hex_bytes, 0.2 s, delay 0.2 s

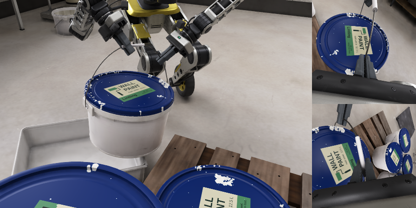R -86 346 873, 60 75 -30, 50 -63 -59, 9. L 21 419 959, -75 59 -30, -43 -11 89, 3. Camera 902, 1 54 84, 100 -1 0

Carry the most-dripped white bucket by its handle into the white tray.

7C172E6FE808706878FFA86B8978C07D9833887FFF
